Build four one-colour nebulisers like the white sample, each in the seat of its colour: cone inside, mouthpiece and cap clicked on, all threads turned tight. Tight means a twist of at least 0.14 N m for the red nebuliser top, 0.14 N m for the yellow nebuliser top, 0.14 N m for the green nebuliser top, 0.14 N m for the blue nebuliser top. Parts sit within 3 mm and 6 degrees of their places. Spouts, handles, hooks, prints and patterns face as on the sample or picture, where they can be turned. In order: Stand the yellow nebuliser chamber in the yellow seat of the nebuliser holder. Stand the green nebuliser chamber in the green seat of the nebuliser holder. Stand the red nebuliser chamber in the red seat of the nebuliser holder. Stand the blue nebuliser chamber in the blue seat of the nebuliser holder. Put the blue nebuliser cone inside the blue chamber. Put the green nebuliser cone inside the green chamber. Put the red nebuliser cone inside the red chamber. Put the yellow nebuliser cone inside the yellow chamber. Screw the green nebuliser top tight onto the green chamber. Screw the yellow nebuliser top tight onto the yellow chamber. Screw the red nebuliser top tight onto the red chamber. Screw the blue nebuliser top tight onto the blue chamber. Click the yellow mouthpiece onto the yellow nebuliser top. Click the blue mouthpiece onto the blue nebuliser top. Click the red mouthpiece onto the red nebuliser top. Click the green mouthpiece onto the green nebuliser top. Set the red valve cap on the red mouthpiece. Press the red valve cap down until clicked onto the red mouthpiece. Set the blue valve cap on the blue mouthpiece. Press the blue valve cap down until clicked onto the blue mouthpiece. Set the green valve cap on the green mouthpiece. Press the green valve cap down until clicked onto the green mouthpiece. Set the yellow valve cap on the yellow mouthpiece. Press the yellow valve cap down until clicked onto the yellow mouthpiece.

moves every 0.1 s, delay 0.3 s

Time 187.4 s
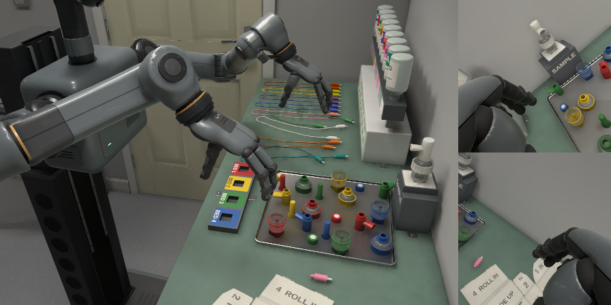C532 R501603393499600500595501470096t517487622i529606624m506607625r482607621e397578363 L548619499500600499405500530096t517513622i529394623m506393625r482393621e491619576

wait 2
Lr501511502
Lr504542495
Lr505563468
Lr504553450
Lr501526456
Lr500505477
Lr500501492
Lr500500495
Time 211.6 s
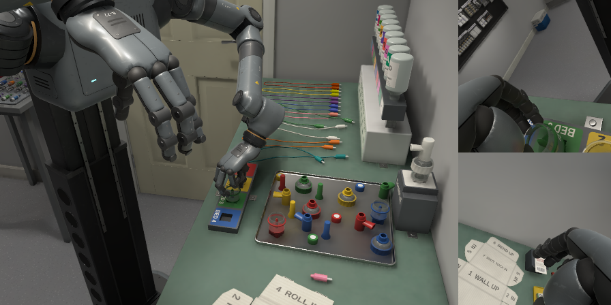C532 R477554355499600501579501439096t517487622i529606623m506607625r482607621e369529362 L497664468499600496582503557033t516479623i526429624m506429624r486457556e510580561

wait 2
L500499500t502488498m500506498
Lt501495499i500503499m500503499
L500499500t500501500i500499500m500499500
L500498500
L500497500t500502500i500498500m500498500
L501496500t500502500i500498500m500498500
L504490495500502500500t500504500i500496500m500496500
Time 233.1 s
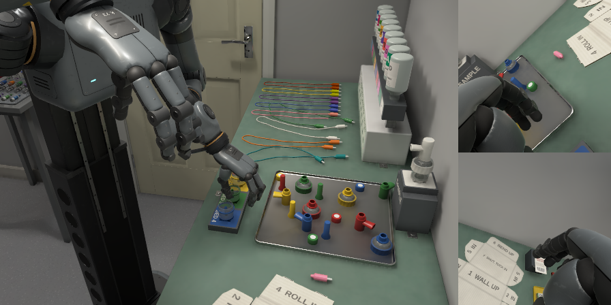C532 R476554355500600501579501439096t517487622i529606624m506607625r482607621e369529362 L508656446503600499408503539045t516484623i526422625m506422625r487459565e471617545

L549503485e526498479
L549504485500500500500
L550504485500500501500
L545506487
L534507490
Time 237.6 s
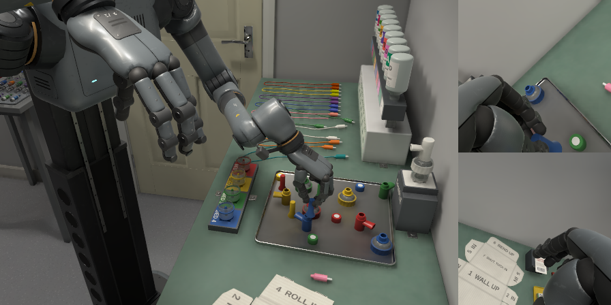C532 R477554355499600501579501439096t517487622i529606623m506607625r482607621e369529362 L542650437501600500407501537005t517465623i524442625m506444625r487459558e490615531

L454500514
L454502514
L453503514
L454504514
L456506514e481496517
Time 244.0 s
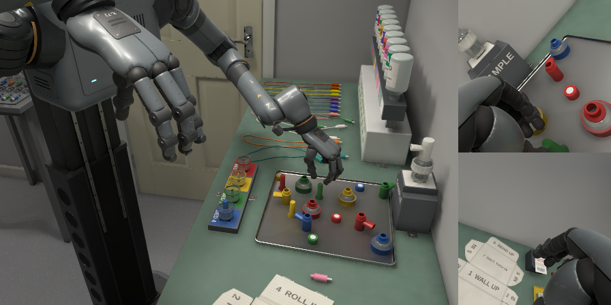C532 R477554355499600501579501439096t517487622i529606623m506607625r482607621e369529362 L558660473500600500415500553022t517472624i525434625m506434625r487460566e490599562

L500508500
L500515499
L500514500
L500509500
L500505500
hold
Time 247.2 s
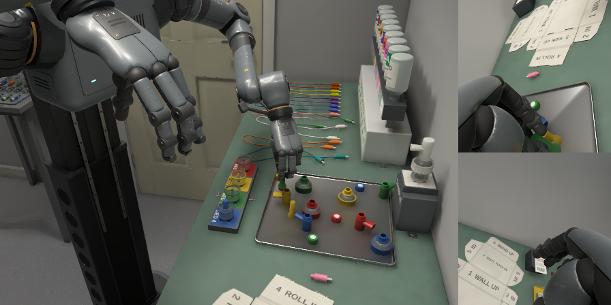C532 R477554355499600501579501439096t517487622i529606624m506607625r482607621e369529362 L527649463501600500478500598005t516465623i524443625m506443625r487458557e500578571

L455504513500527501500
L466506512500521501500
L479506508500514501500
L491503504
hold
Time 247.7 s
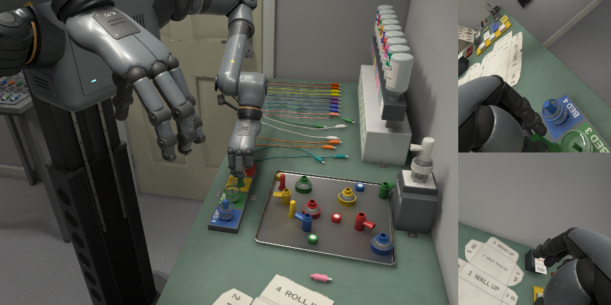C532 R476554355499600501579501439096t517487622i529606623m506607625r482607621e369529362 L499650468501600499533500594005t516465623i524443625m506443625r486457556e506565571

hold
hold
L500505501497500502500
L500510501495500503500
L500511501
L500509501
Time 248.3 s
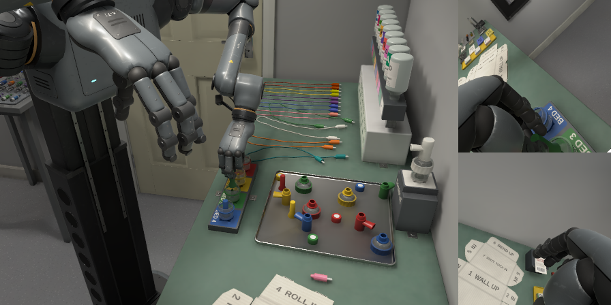C532 R477554355499600501579501439096t517487622i529606623m506607625r482607621e369529362 L497651469500600499539501592005t516465623i524443625m506443625r486457556e507564571

hold
L500501500
L500500500
hold
hold
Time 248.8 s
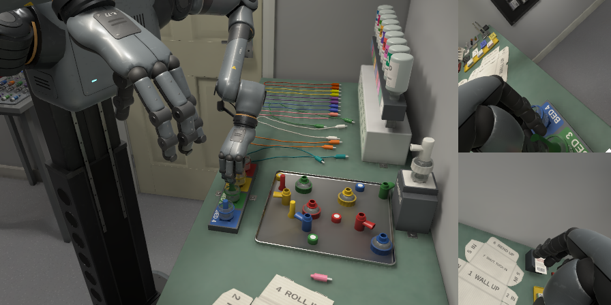C532 R477554355499600501579501439096t517487622i529606623m506607625r482607621e369529362 L497655469498600495538505592005t516465623i524443625m506443625r486457556e506566571

L500502500
L500505500
L500506500
L500505500499500500500
L500505500
L500506501
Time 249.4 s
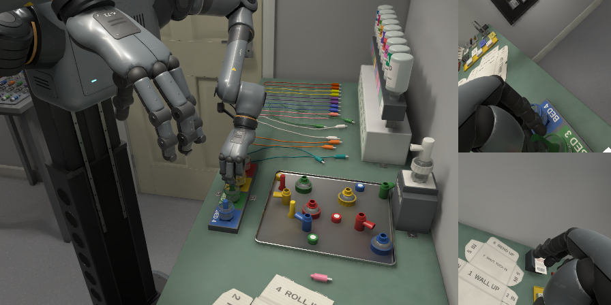C532 R477554355499600501579501439096t517487622i529606623m506607625r482607621e369529362 L497657469498600495538505592005t516465623i524443625m506443625r486457556e506568571

L500506501
L500505500
L500504500
L500502500
L500500500
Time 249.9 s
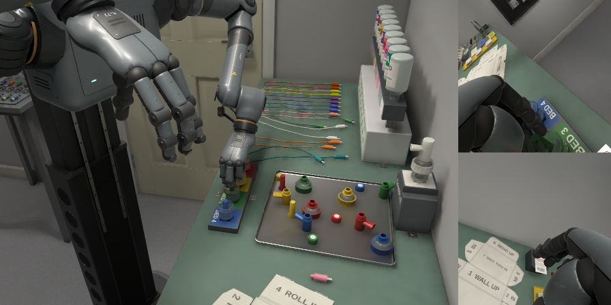C532 R477554355499600501579501439096t517487622i529606623m506607625r482607621e369529362 L497660469498600494538506592005t516465623i524443625m506443625r486457556e505569571

hold
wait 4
Lt501491497i500506498m500504498
L500499500t500497499i500502499m500501499
L500498500t500501500i500499500m500499500
L500498500t500501500m500499500
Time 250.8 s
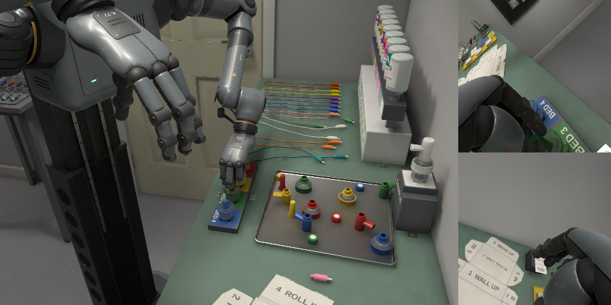C532 R477554355499600501579501439096t517487622i529606624m506607625r482607621e369529362 L497661469498600494538506592005t516465623i524443625m506443625r486457556e505570571

L500498500t500502500i500498500m500498500
L501496500t500502500i500498500m500498500
L506490502500502500500t500505500i501493500m500493500r500501502
L514485505501503500500t501506500i501492500m500493500r500501505
L529489510502504499500t501503500i501494500r500501505
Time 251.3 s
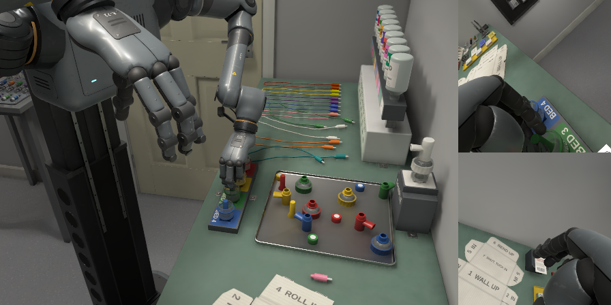C532 R477554355499600501579501439096t517487622i529606624m506607625r482607621e369529362 L497659469498600494538506592011t516468624i525441625m506441625r486457556e506569571

L541495515502505499500r500501505
L546499517501505499500r500501505
L546501517501505500500r500501505
L545505516502506500500
L542509515502506499500
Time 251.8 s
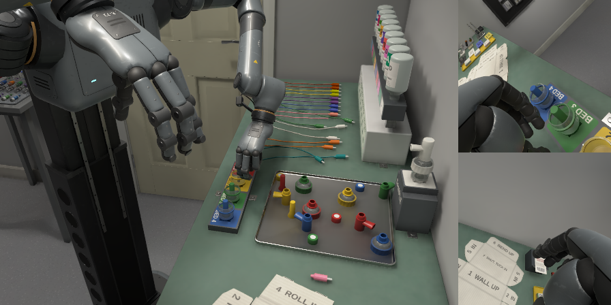C532 R477554355499600501579501439096t517487622i529606624m506607625r482607621e369529362 L514655476500600497546503589022t517472624i525433625m506434625r487459563e512556568

L532512512501504499500
L520513508501503499500
L509509504
hold
L500500500500500500500
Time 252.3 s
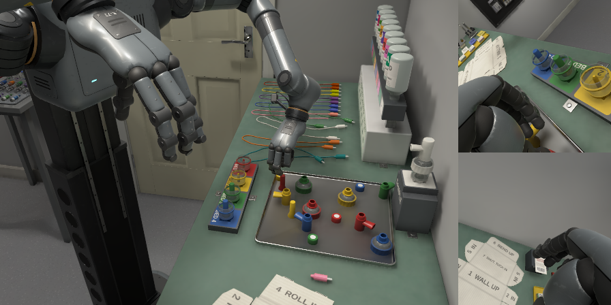C532 R477554355499600501579501439096t517487622i529606624m506607625r482607621e369529362 L532659483500600498553501585022t517472624i525433625m506434625r487460567e513559566

hold
hold
L500508500
L500515500
L500514500
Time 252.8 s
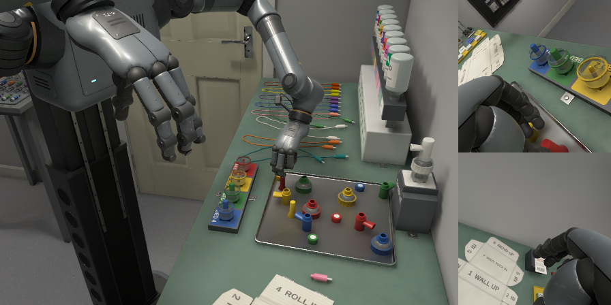C532 R477554355499600501579501439096t517487622i529606623m506607625r482607621e369529362 L533660484500600499554501584022t517472624i525433625m506434625r487460567e514561566

L500509500
L499504500
hold
hold
L500500500
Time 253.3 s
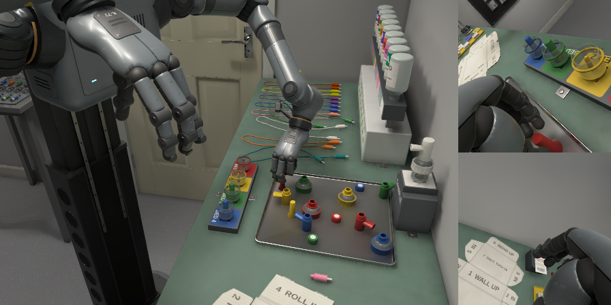C532 R477554355499600501579501439096t517487622i529606624m506607625r482607621e369529362 L534666484500600499554501584022t517472624i525433625m506434625r487460567e513565565

Lt500497500i500505500m500503500
Lt500495500i499507500m500506500
Li499507499
Lt500496500i499508499m500506500
Lt500496500i499507500m500506500
Lt500498500i500503500m500506500
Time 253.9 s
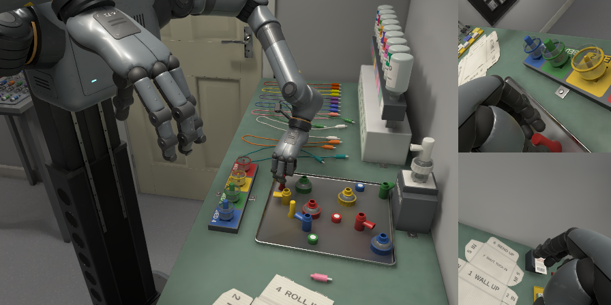C532 R477554355499600501579501439096t517487622i529606623m506607625r482607621e369529362 L534666484500600499554501584014t517469624i525438625m506438625r487460567e513566565

Lt500501500i500499500m500506500
Lt500496499i500504499m500502499
Lt501491497i499507498m500502498r500500498
Lt501490497i499506498r500500497
Lt501490497m500503498
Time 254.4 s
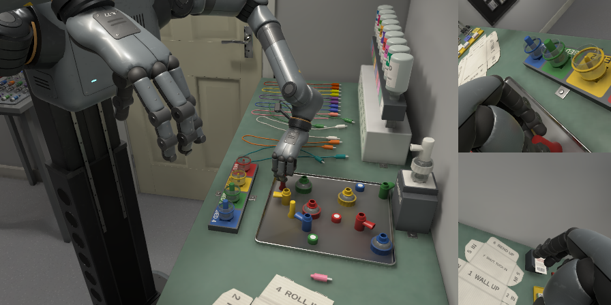C532 R477554355499600501579501439096t517487622i529606624m506607625r482607621e369529362 L533666484500600499554501584008t517469624i524443625m506445626r487460567e513565565

L500498500i500506498r500500497
L500494500r500500497
L497485502t501491498
L493476505r500500497
L485472513
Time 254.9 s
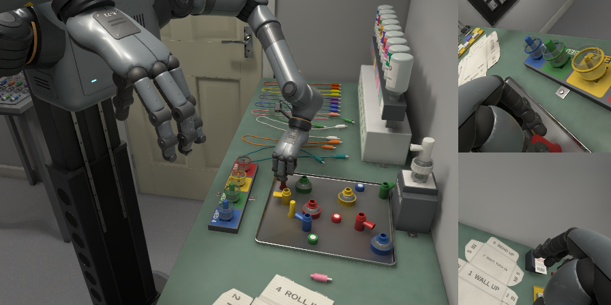C532 R477554355499600501579501439096t517487622i529606624m506607625r482607621e369529362 L534665484500600499554501584006t517467623i524444625m506444625r487460562e513565565

L475473522t502490497r500499497
L468477527t502489497i499507497m500504498
L465483529500499500500t502488496i499508497r500499498
L464489530t502488496m500505498r500499498
L466495529
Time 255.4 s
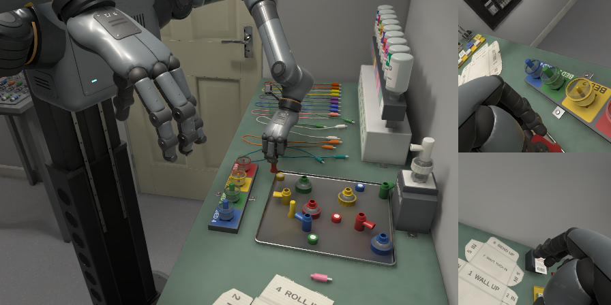C532 R477554355499600501579501439096t517487622i529606623m506607625r482607621e369529362 L525653491501600499554501584006t517466624i524444625m506444625r487459559e511550569

L474502523r500499499
L482507515i499509497
L491506508
hold
hold
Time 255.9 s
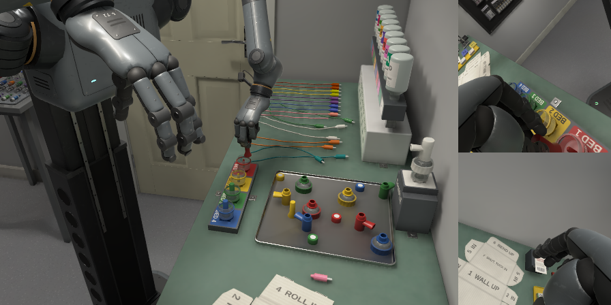C532 R476554355499600501579501439096t517487622i529606623m506607625r482607621e369529362 L507650505501600499553500585005t517466623i524444625m506445625r486458556e506527568

hold
L500505500499500503500
L500510500497500505500
L500511500498500504500
L500509500
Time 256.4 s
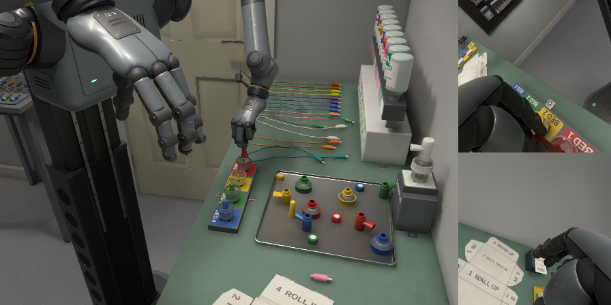C532 R476554355499600501579501439096t517487622i529606623m506607625r482607621e369529362 L506652505499600498553502585005t517466623i524444625m506445624r486457556e506529569

L500505500
L500502500
hold
hold
hold
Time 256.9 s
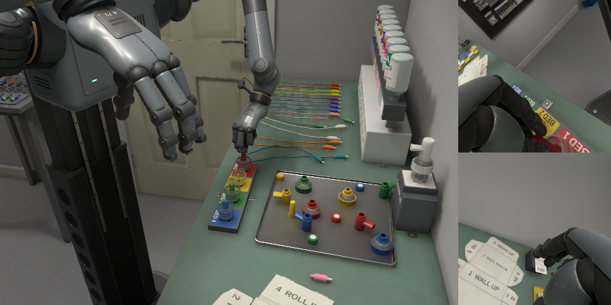C532 R477554355499600501579501439096t517487622i529606624m506607625r482607621e369529362 L506656505495600496553506585005t517466623i524444625m506445624r486457556e507535571

L500502500
L500504500
L499506500
L499506500
L500505500
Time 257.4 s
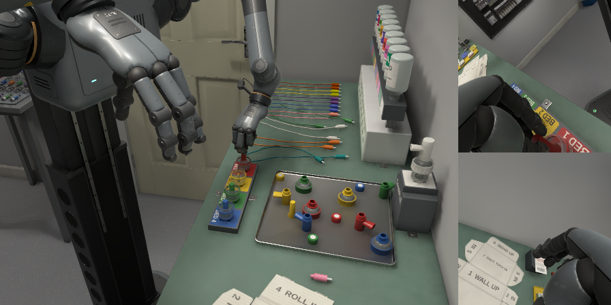C532 R477554355499600501579501439096t517487622i529606624m506607625r482607621e369529362 L506656505496600496553505585005t517466623i524444625m506445624r486457556e507535571

L500505500
L500506501
L500506501
L500504500499500500500
hold
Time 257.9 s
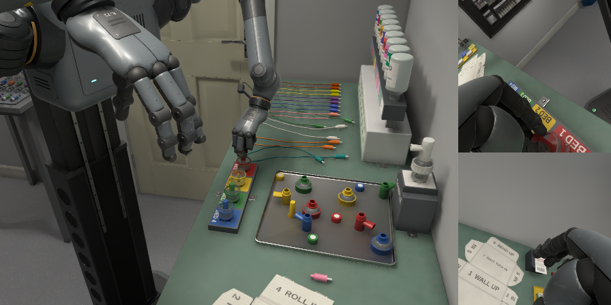C532 R477554355499600501579501439096t517487622i529606624m506607625r482607621e369529362 L506660505496600496553505585005t517466623i524444625m506445624r486457556e507540572

L500500500500500500500
hold
hold
hold
hold
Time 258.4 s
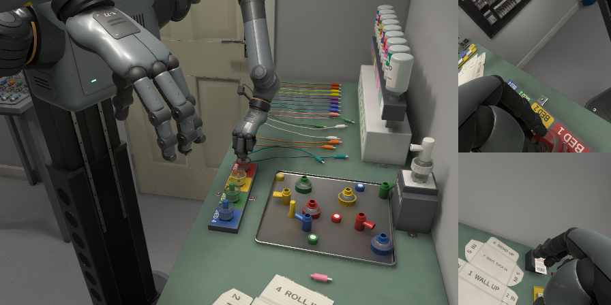C532 R477554355499600501579501439096t517487622i529606623m506607625r482607621e369529362 L506661505496600496553506585005t517466623i524444625m506445624r486457556e507540572

hold
Lt501492498i500506498m500502499
L500499500t500498500i500501500m500501500
L500498500t500501500i500499500m500499500
Lt500501500i500499500m500499500
L500498500t500502500i500498500m500498500
L500496499t500502500i500497500m500497500
L502488495500501499500t500507499i501490499m500490499r500501502
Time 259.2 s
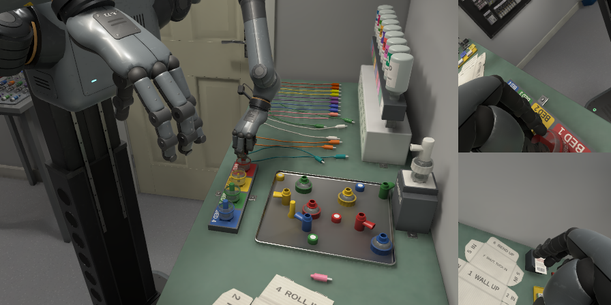C532 R477554355499600501579501439096t517487622i529606624m506607625r482607621e369529362 L506660505496600496553506585008t516468624i524442625m506443625r486457556e507540572

L506481489500502499500t500505500i501492499m500492500r500501505
L513483477501503499500t500503500m500494500r500500506
L520490464501504499500t500499500i500499500r500501505
L524497458500504499500r500501505
L524501458500503499500r500501504
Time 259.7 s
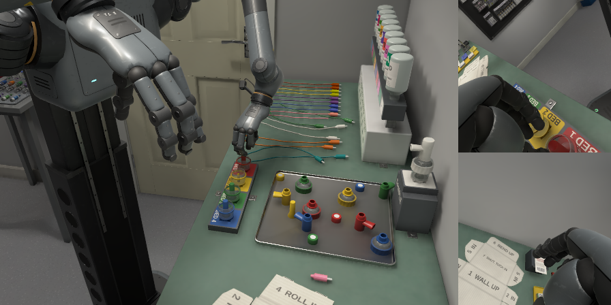C532 R476554355499600501579501439096t517487622i529606623m506607625r482607621e369529362 L509654500497600497555505583023t516474623i525434625m506435625r487458561e507537571

L524504458500503499500
L523505458501504499500r500500502
L522506457501504498500e515539475
L522507457500504498500e516534469
L523509458500504498500
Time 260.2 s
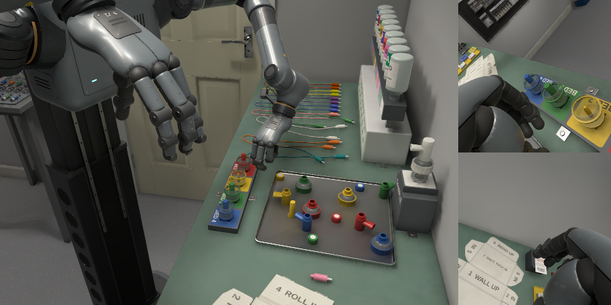C532 R477554355499600501579501439096t517487622i529606624m506607625r482607621e369529362 L521654480498600498561503580022t516472623i525434625m506434625r487459566e512555568

L522510461500504499500
L517510469500503499500
L511509478
L506505489
hold
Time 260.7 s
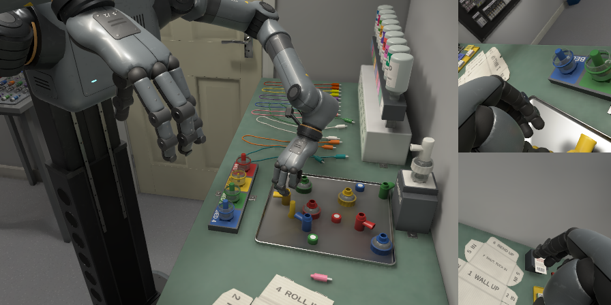C532 R477554355499600501579501439096t517487622i529606623m506607625r482607621e369529362 L534658458499600499567501574022t516472623i525434625m506434625r487459567e520575551

hold
hold
hold
hold
L500508500500501499500
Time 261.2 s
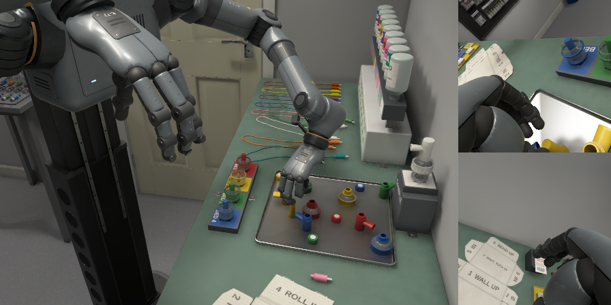C532 R477554355499600501579501439096t517487622i529606623m506607625r482607621e369529362 L537660454500600499567501574022t516472623i525434625m506434625r487459567e522579545

L499515500
L499515500
L500509500
L500504500
L500501500
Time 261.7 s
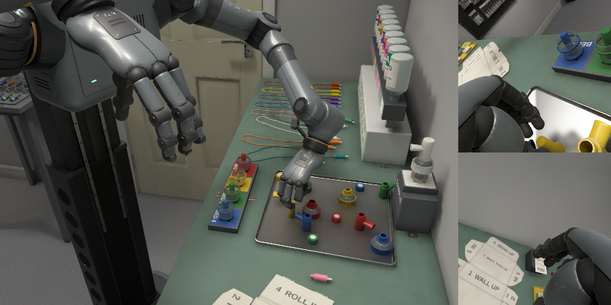C532 R477554355499600501579501439096t517487622i529606624m506607625r482607621e369529362 L536664454501600499568500574022t516472623i525434625m506434625r487459567e521581544

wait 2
Lt500496500i500505500m500505500
hold
Li500505500m500505500
Lt500497500i499505500m500505500
Lt500497500i500505500m500505500
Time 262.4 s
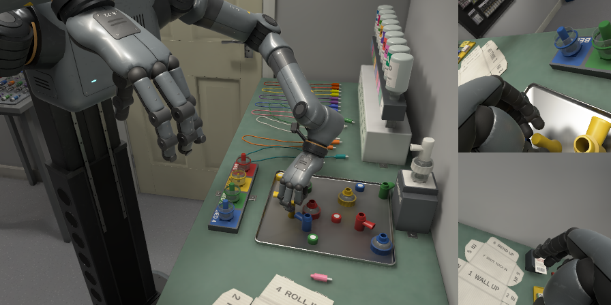C532 R477554355499600501579501439096t517487622i529606624m506607625r482607621e369529362 L537666454501600499568500574020t516472623i525435625m506435625r487459567e521582543

Lt500497500i499506500m500505500
Lt500501501i500501500m500505500
Lt500501500m500506500
Lt501496499i500503499m500501499
Lt501491497i500506498m500501498r500500498
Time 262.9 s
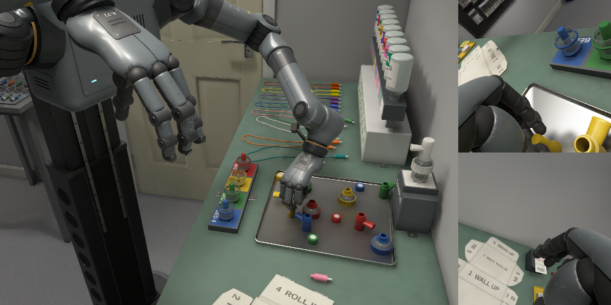C532 R477554355499600501579501439096t517487622i529606623m506607625r482607621e369529362 L537666454501600499568500574008t516468624i524442625m506443625r487459567e521582543

Lr500500497
Lt501491498m500502499
L500499500r500500497
L500497500i500506498r500500497
L498490502
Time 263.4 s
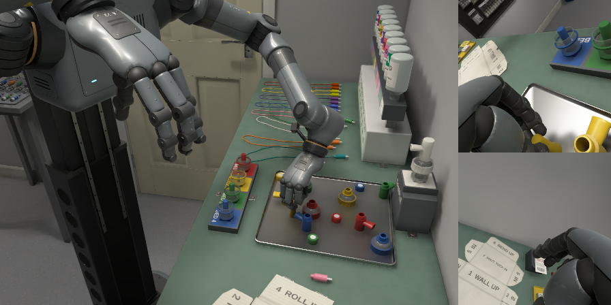C532 R477554355499600501579501439096t517487622i529606624m506607625r482607621e369529362 L537666454501600499568500574006t516467623i524443625m506445624r487459565e521582543

L496480504r500500497
L489475512
L478474523
L471478530t501490497i499507498m500503498r500499497e493469533
L467483534t502489497m500504498e491466531
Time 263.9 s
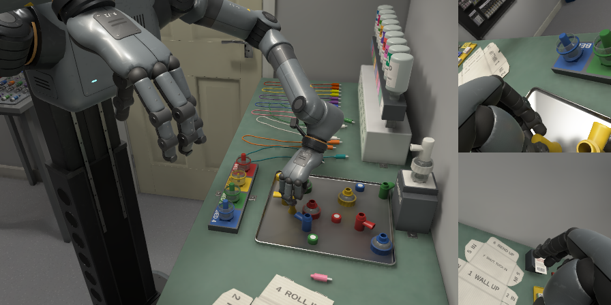C532 R477555355499600501579501439096t517487622i529606624m506607625r482607621e369529362 L535660455501600499568500574006t516467623i524443625m506445624r487459561e521577548

L466487534t502488496i499508497
L466490534r500499499
L466493535
L466496535
L470501530
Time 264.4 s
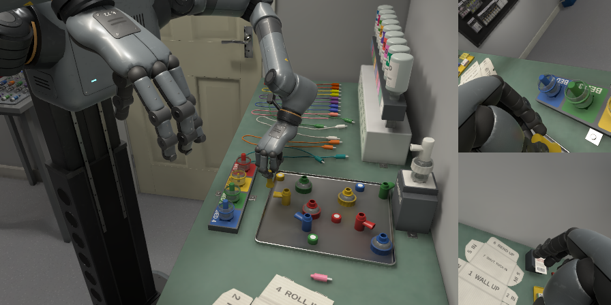C532 R477554355499600501579501439096t517487622i529606624m506607625r482607621e369529362 L520651470502600499568500574005t516466623i524443625m506445624r487458557e516563562

L478507522
L488508513
L496504505
hold
hold
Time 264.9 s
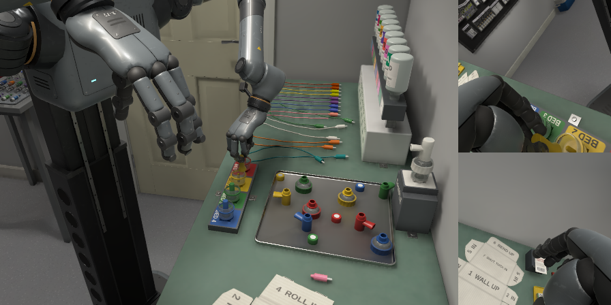C532 R476554355500600501579501439096t517487622i529606624m506607625r482607621e369529362 L502651487501600499568500574005t516466623i524443625m506445624r486458557e509546571

hold
L500505500501499504500
L500510499501499507500
L501511499500500505500
L501509499
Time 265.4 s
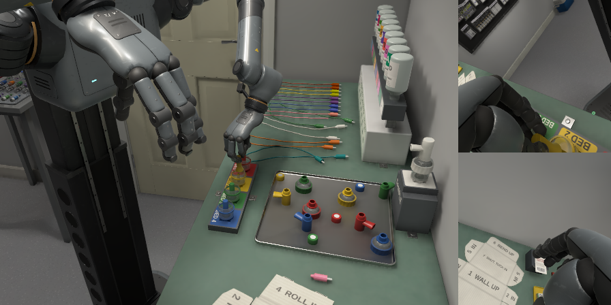C532 R477554355499600501579501439096t517487622i529606624m506607625r482607621e369529362 L502651487500600499568500574005t516466623i524443625m506445624r486458557e510547570

L500505500
hold
L499500500
hold
hold
